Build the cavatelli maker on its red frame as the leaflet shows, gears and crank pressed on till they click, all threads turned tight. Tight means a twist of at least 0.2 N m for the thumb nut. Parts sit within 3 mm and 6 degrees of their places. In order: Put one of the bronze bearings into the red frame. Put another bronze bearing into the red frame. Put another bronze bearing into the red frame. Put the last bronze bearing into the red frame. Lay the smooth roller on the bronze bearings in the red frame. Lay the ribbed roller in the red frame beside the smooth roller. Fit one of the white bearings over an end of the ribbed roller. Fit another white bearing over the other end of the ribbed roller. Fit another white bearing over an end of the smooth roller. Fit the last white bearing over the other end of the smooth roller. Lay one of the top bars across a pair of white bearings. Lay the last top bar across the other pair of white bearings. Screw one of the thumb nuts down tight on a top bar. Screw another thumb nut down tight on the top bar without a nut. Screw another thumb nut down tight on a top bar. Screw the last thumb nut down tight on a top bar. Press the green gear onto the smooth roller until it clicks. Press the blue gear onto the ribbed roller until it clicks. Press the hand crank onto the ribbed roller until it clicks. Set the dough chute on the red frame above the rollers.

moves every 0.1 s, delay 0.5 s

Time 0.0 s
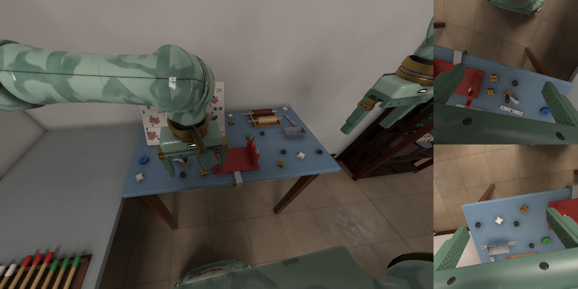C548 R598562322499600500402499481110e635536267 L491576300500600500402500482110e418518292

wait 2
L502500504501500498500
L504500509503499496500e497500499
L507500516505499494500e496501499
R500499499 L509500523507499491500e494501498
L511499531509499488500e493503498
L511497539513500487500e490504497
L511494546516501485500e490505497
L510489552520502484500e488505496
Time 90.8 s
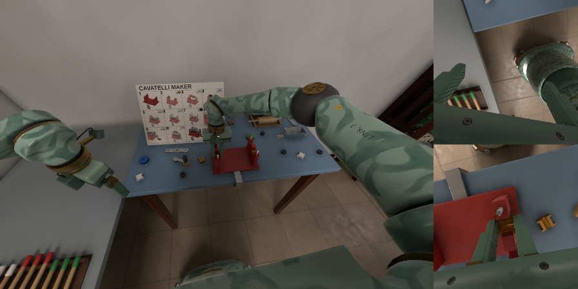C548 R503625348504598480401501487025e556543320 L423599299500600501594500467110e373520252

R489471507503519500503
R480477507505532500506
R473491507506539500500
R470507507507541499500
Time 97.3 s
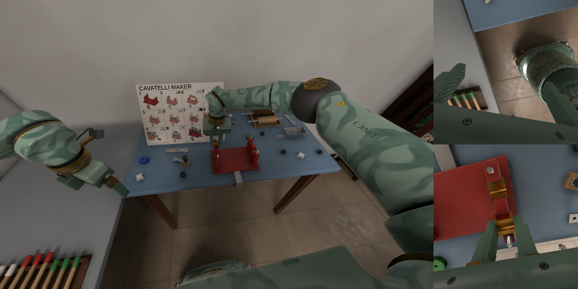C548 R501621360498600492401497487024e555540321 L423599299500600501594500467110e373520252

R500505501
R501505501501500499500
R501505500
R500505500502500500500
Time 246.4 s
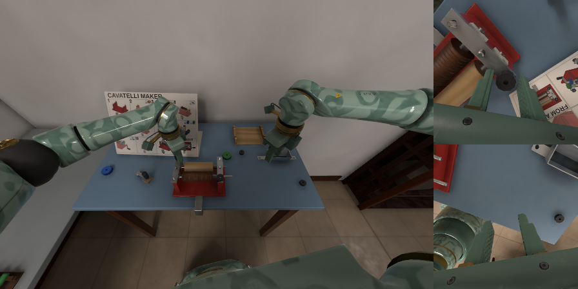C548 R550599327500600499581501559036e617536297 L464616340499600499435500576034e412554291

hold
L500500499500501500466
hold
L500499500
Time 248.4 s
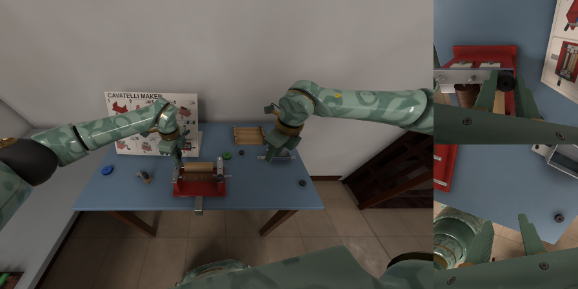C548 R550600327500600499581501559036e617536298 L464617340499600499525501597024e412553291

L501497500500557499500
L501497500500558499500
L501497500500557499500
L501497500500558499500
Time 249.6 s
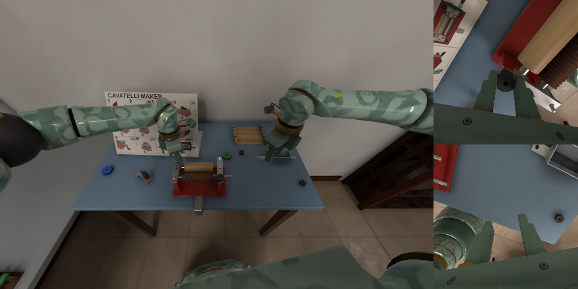C548 R550600327500600499581501559036e617536298 L464617340499600499527500404024e414540293

L502497501500558499500
L502496501500557499500
L502496501501557499500
L502496501501554499500
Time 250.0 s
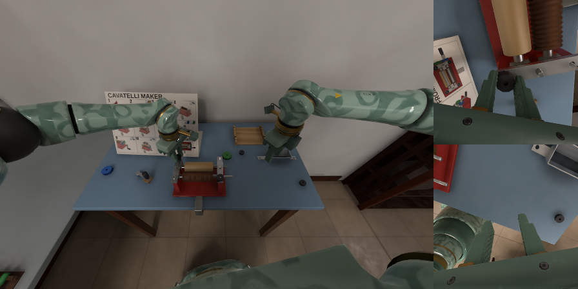C548 R550600327500600499581501559036e617536298 L464617340499600499447499415024e415537294

L502496501501535499500
hold
hold
hold
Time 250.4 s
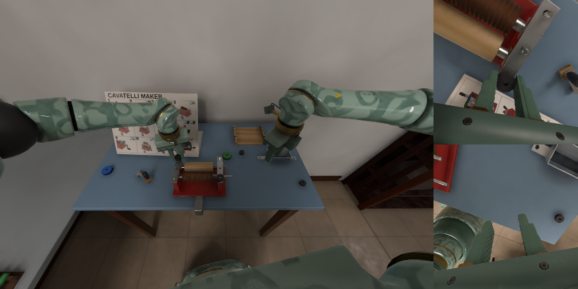C548 R550600327500600499581501559036e617536298 L464617340499600499401498483024e416535294

L500499499500500500500
hold
hold
hold
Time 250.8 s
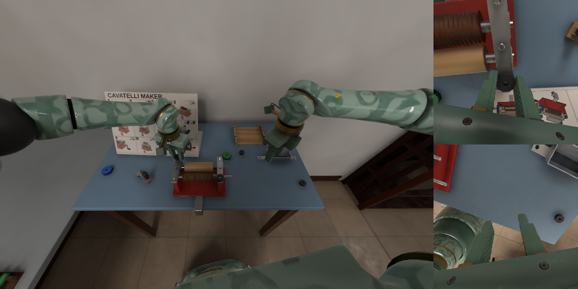C548 R550600327500600499581501559036e617536297 L464618340499600499406499534024e416534294

L502498500500476499510
L503497501500453499500
L502497501500443499500
L500499500500442500500
L499499500500443500500
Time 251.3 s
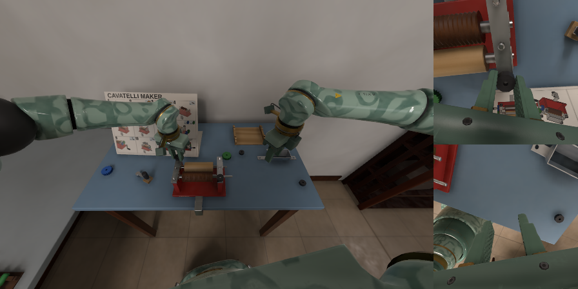C548 R550600327500600499581501559036e617536297 L464618340498600499406499534024e416534294

L500499500500444500500
L500500499500443500500
L500500499499443500500
L500500499499443500500
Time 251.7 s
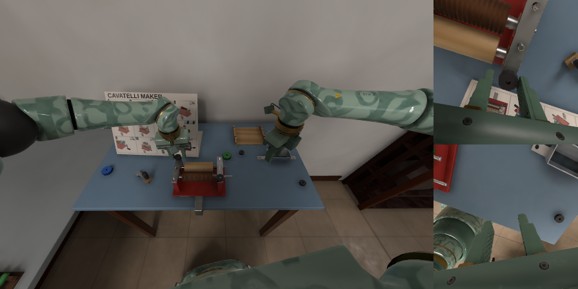C548 R550600327500600499581501559036e617536298 L464617340500600499402499481034e415535294

L499499500500443500500
L500499499500443501500
L500500499500443501500
L500500500500443500500
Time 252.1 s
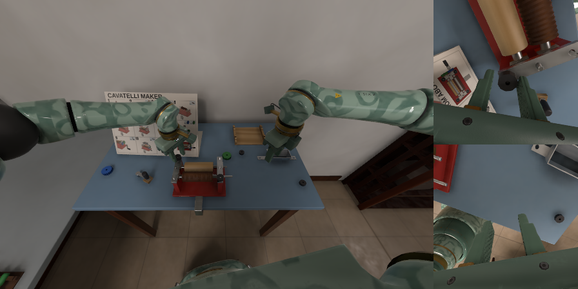C548 R550600327500600499581501559036e617536298 L464617340500600500448499414034e414537294

L499500500500443500500
L499500499500443500500
L500499499500443500500
L501499499500444500500e498511498
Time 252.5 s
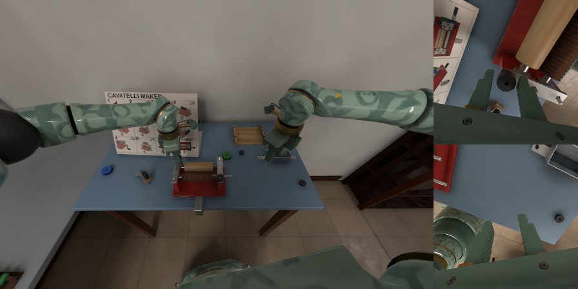C548 R550600327500600499581501559036e617536298 L464617340499600499529499404034e414539293

L500500499499443501500
L499500500499443501500
L499500500500443501500
L500500499500443500500
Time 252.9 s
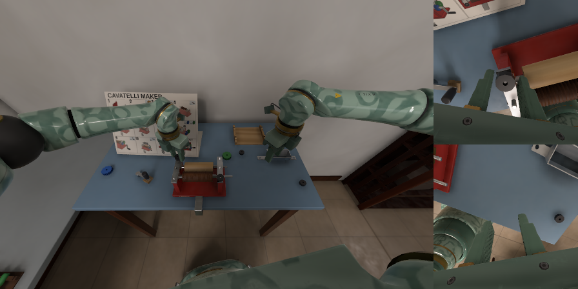C548 R550600327500600499581501559036e617536297 L464617340500600499591500458034e413542293

L500500499500443500500
L500500499500443501500
L500500500500442501500
L500499499500443500500
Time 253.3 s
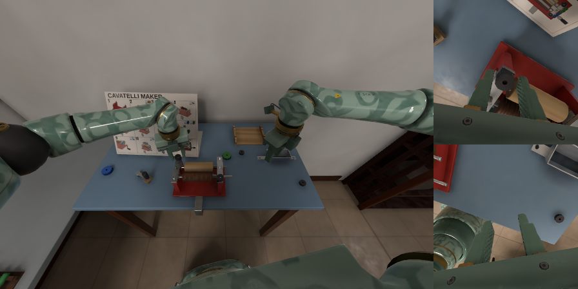C548 R550600327500600499581501559036e617536298 L464617340499600499592501539034e412546292

L499499499500443500500
L500500499500443501500
L500500500500443501500
L500500499500444500500
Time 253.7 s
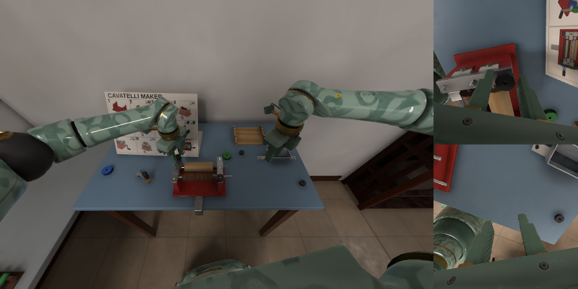C548 R550600327500600499581501559036e617536298 L464617340499600499533501594034e412550291

L500500499500448500500e503521495
L500500499500466500500e505521495
L500500499500487500500
hold
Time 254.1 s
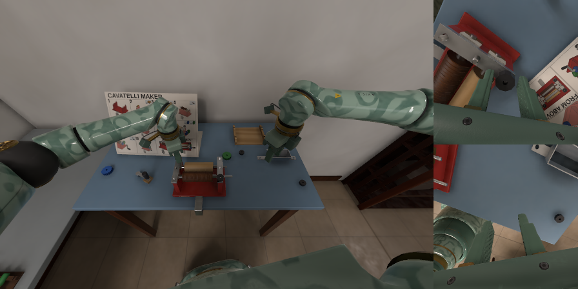C548 R550600327500600499581501559036e617536298 L464617340499600499452500587034e412555290

hold
L500500500500500500466
hold
hold
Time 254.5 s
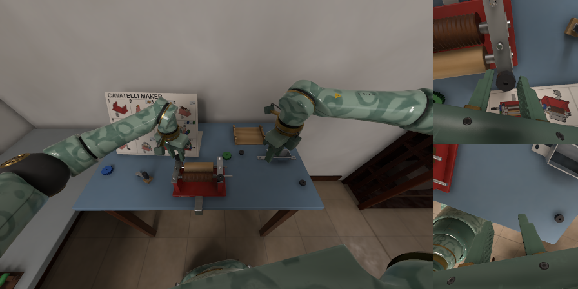C548 R550600327500600499581501559036e617536298 L464617340500600499407500536034e413562288

hold
L500500500500503500500
L500500500500521500500
L500499500500543500500
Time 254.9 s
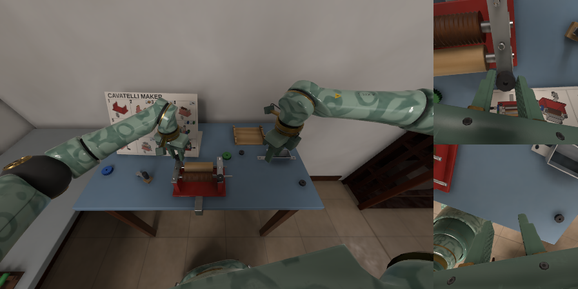C548 R550600327500600499581501559036e617536298 L464617340500600499406500534025e413563288

L500499500500554500500
L500499500500556500500
L500499500500557499500
L500499500500557499500
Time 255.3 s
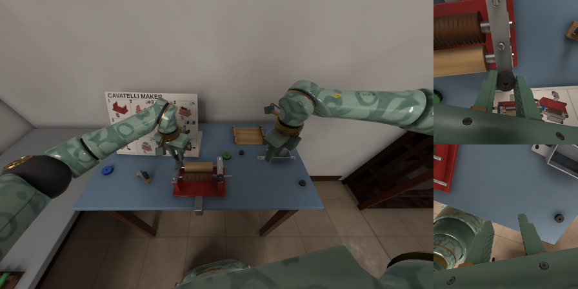C548 R550600327500600499581501559036e617536298 L464617340500600499408500538024e413563288

L501499500500557500500
L501499500500557500500
L501499500500558500500
L501498500500557500500
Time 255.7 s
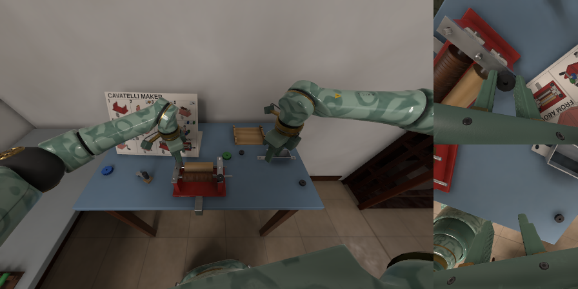C548 R550600327500600499581501559036e617536298 L464617340499600499461500592024e412558290

L501498500501557499500
L501498500501557499500
L501498500500557499500
L501498501500557499500
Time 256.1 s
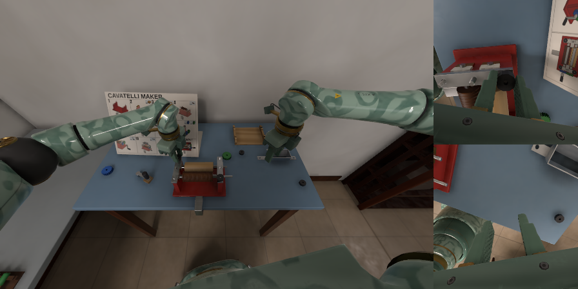C548 R550600327500600499581501559036e617536298 L464617340499600499542501591024e412553291

L501498501501557499500
L501498501501557499500
L501498501500557499500
L502498501500558499500
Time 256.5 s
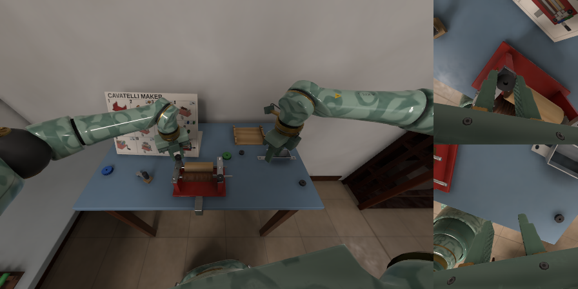C548 R550600327500600499581501559036e617536298 L464617340499600499596501529024e412548292

L502498501500557499500
L502498501500557499500
L502497501500557499500
L502497501500557499500
